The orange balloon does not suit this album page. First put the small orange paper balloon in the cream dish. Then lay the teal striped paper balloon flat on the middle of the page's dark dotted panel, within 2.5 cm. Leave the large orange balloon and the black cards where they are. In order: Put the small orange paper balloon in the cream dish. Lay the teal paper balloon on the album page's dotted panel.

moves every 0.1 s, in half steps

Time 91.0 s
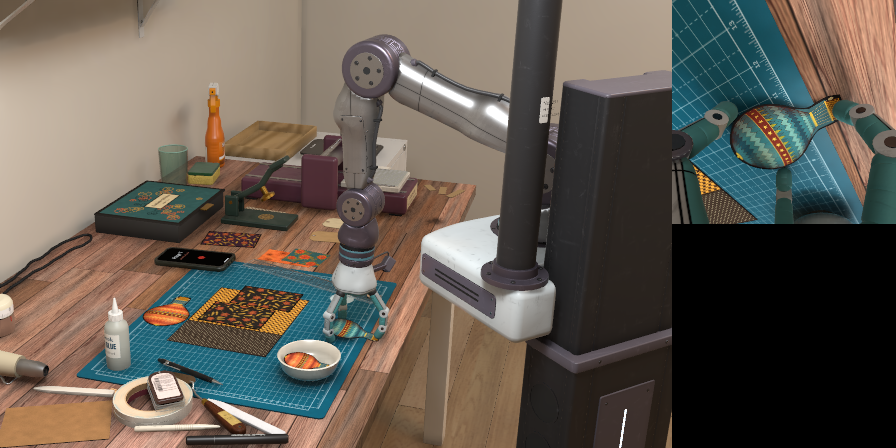C520 R511681608496600502527503404082t500453623i543525623m460523623e518566605

hold
Ri500500501
R503502500i499499501
R506502500i498499501
R506502500
Ri498499500
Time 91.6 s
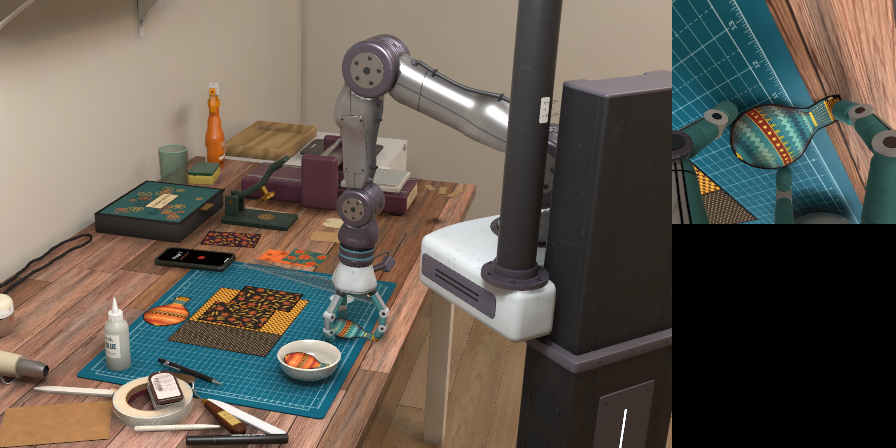C520 R511681608496600502527503404081t500453623i542524623m460523623e518566605

hold
hold
R503502500t500504500i495497500m504498500
R506502500
R506502500
R506502500t500502500m502499500
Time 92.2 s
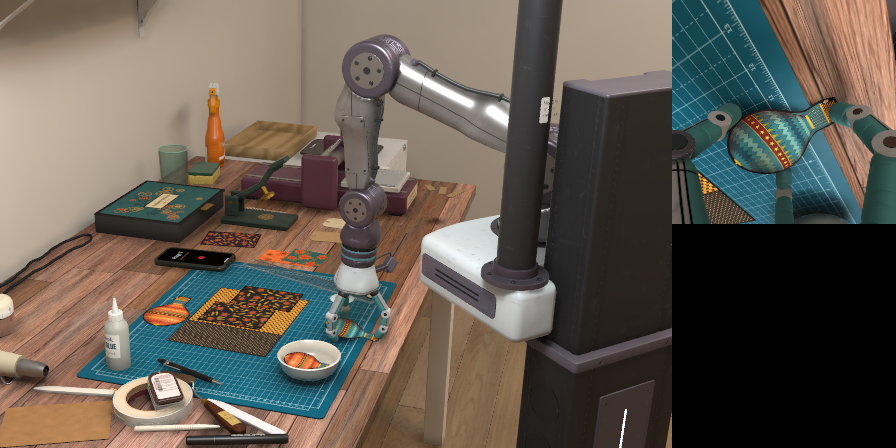C520 R512681608496600502527503404075t500456623i539523623m462522623e518566605

hold
Rt500501500m502499500
Ri497498501m503498500
Rt500501500
hold
Ri496498500
Rt500502500
R500500500m501499500
R500494500m502499500
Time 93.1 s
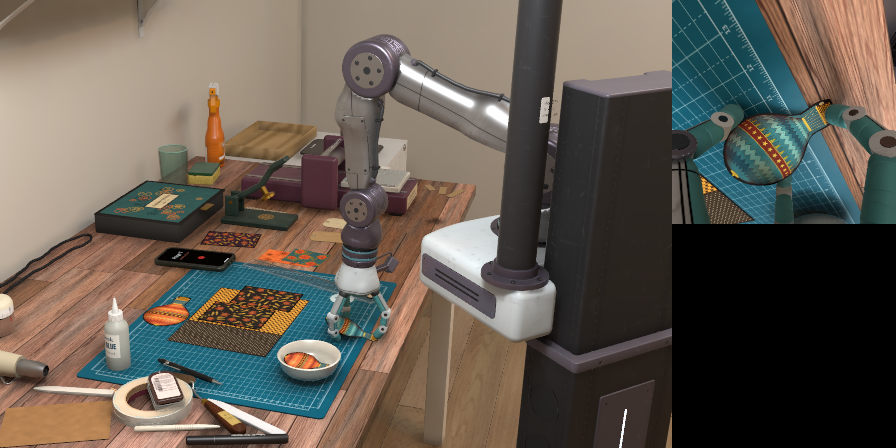C520 R512681608495600502527503404069t500458623i537521623m466520623e518566605

R501490501
R501486501t500501500i498499500
R501482501t500501500
R503480500
R503484500t500501500
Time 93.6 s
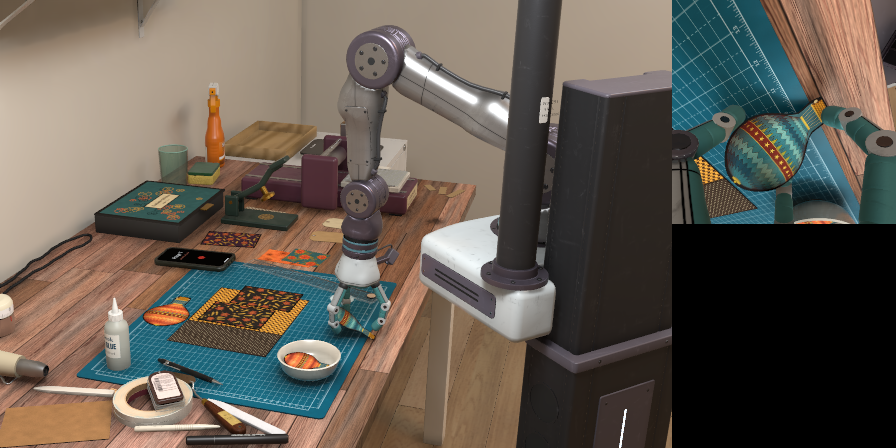C520 R512677608495600502527504404066t500459623i534520623m467519623e520562605

hold
hold
R503500500i499499500
R506498500t500501500i498499500m501499500
R506498500
R506500500499500499500t500501500m502499500
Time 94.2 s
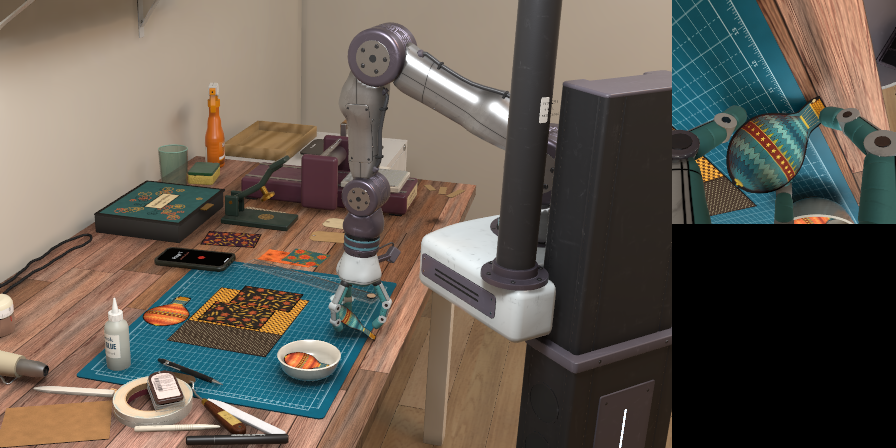C520 R513676608495600502527503404063t500460623i533519623m468519623e520561605

R506500500t500501500i499499500
R506498500t500502500
R506498500499500499500
R506498500i499499500m502499500
R507500498499500499500
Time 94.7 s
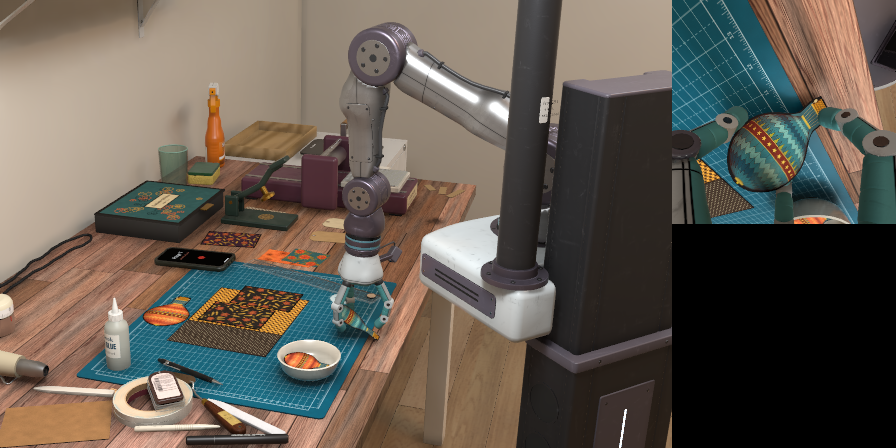C520 R514676607497600502527502404061t500461623i532518623m468518623e521561605

R507500498
R507498498499500499500t500502500i499499500
R506498500
R507498498499500499500
R507500498m502499500
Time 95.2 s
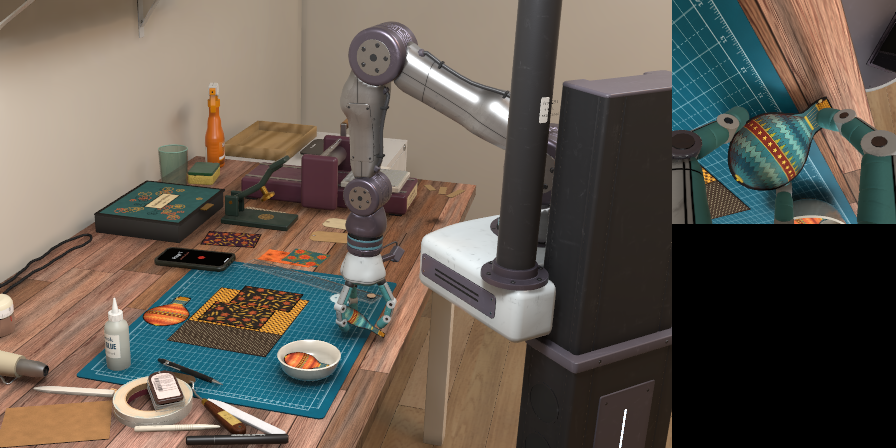C520 R515676607498600501527501404060t500462623i531518623m469518623e521561605

R507500498499500499500
R507498498
R507498498499500499500t500502500
R506498500499500499500
Ri499499500
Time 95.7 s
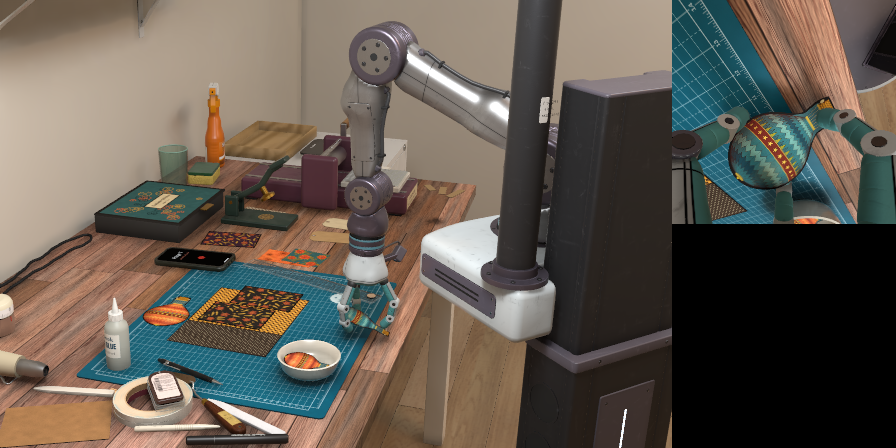C520 R516676607500600500527500404059t500462623i531518623m469518623e521561605

hold
R503500500m502499500
hold
R500498500
R487486499
R474472498
R456466497500502500500
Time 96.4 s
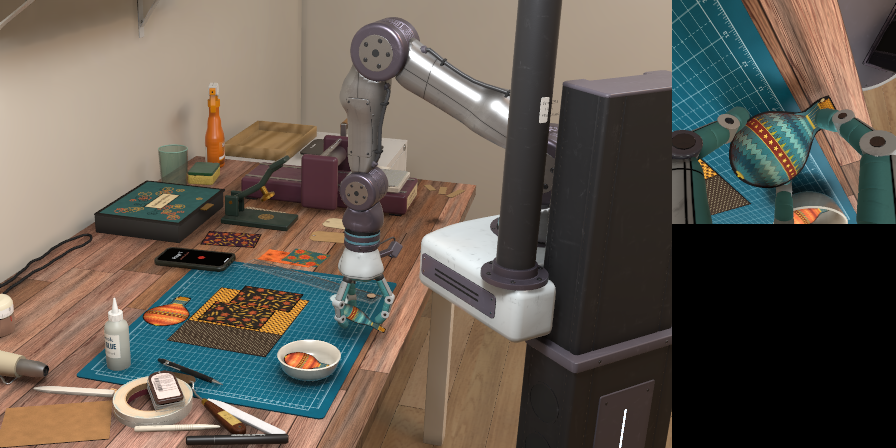C520 R514673606500600500527500404058t500462623i530517623m469518623e522559603

R438466495
R424478496500502500500
R416490494500502500500
R414496494500502500500
R414500494
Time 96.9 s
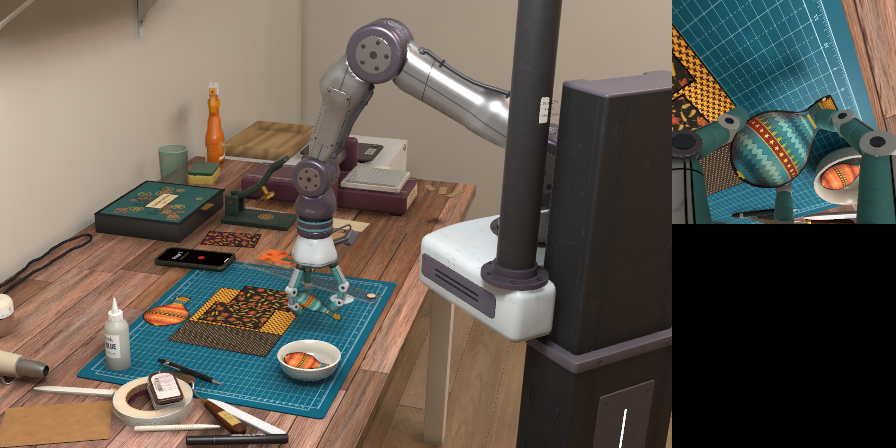C520 R495668605501600500525500403058t500462623i530517623m469518623e519560597

R415502493500502503500
R416502494500504503500
R416506494
R416514494
R426526496500502503500
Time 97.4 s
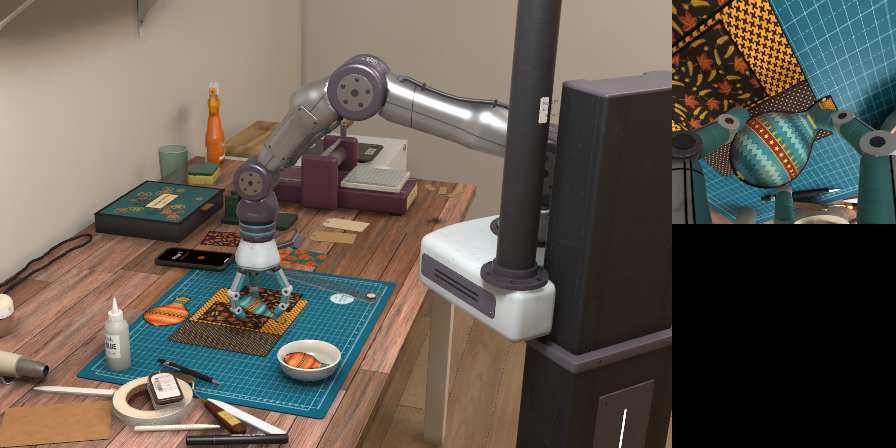C520 R469670603501600500523500403058t500462623i530517623m469518623e511574594

R439536497
R458536498
R473528499
R487514499
hold
